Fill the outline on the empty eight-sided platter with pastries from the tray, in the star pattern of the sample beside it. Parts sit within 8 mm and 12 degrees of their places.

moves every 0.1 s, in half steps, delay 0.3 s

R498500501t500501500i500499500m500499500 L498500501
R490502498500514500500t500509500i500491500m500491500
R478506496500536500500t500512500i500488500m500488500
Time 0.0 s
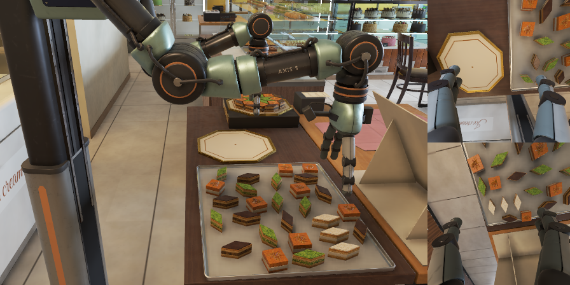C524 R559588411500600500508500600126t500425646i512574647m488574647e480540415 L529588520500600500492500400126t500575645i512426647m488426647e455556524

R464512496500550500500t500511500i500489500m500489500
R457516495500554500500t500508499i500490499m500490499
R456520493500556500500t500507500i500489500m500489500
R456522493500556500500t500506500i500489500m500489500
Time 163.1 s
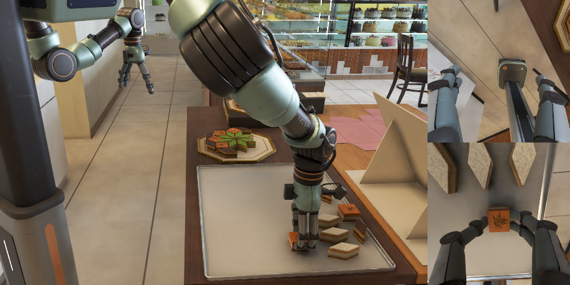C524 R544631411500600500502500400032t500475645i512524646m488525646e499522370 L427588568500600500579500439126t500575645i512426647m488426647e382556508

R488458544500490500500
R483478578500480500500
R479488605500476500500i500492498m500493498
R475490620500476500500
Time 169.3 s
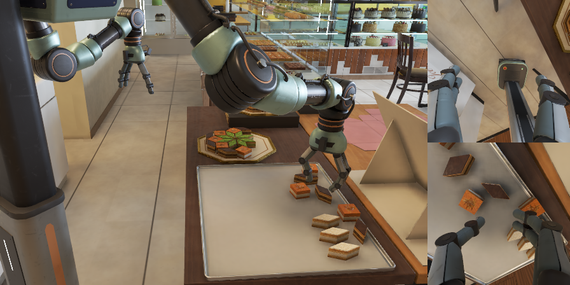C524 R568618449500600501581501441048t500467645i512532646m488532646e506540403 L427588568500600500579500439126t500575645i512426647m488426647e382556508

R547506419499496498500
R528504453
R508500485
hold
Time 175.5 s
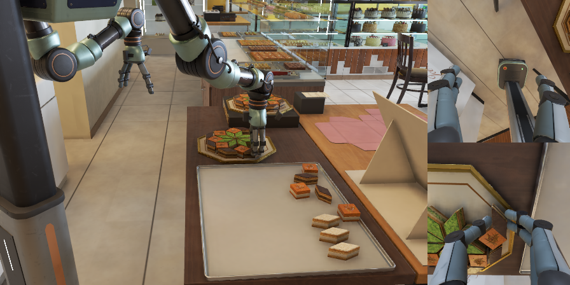C524 R531630525500600500513500401022t500480646i512518646m488521647e488542466 L427588568500600500579500439126t500575645i512426647m488426647e382556508

R504502494t500502500i500501500m500496499
Rt500501499
Ri500502500
Rt500501499m500497499
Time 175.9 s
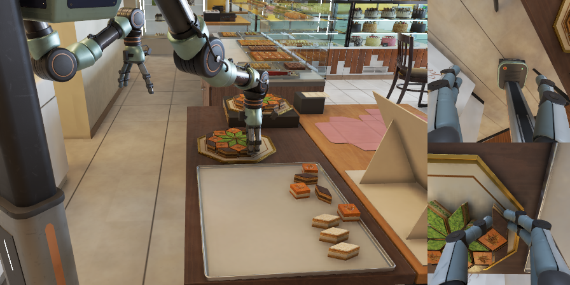C524 R529630528500600500513500401020t500482645i512517646m488521647e487541467 L427588568500600500579500439126t500575645i512426647m488426647e382556508

hold
Rt500502500
R501500497t500501500m500499500
R502500495t500499500m500501500
R500492496t500498500i500502500m500503500
R501478497t500497500i500504500m500504500
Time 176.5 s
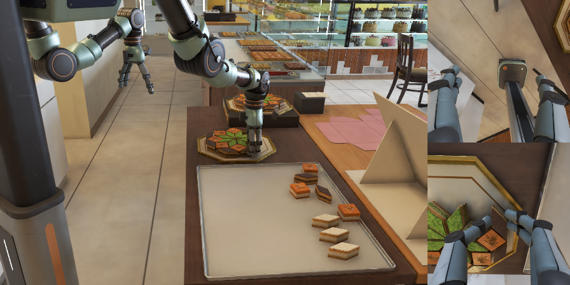C524 R529630527500600500513500401022t500480645i512518646m488521647e487541467 L427588568500600500579500439126t500575645i512426647m488426647e382556508

R501462497t500496500i500505500m500505500
R503456487t500488500i500512500m500511500
R521464461500502500500t500482500i500519501m500517500
R539480431t500484500m500513500
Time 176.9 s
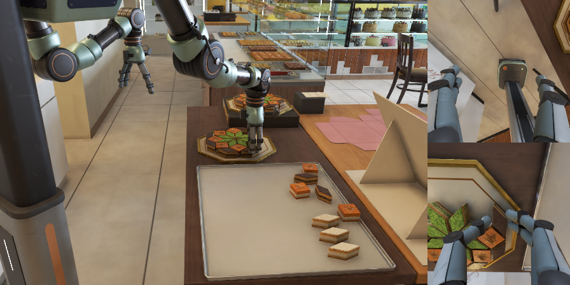C524 R530627527500600500513500401027t500478646i512521646m488524647e487543466 L427588568500600500579500439126t500575645i512426647m488426647e382556508

R555488408501502502500
R562490395501502502500
R564492392
R565492389500502500500
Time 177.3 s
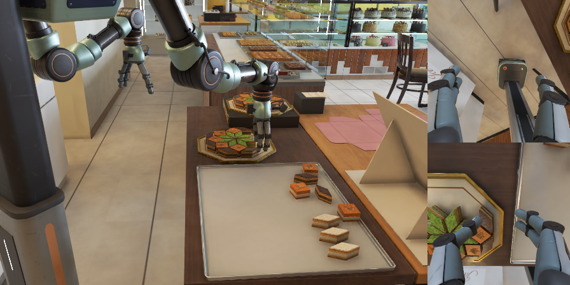C524 R536621516500600500511500401060t500461646i512538647m488539647e486547457 L427588568500600500579500439126t500575645i512426647m488426647e382556508

R564494392500504500500
R565496389
R564496392500502500500
R565496389
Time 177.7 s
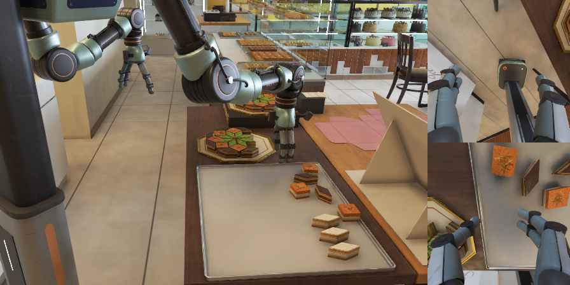C524 R550619493500600501510501400064t500459646i512540647m488540647e494550439 L427588568500600500579500439126t500575645i512426647m488426647e382556508

R564498392500504500500
R564500392
R563502393
R563504393500502500500
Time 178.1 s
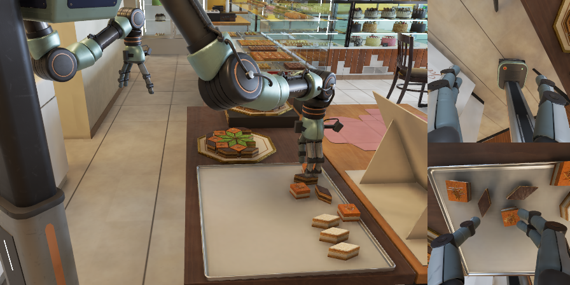C524 R563618470500600501508501400064t500459646i512540647m488540647e503546421 L427588568500600500579500439126t500575645i512426647m488426647e382556508

R556506403500504500500
R544506422
R526502453
hold
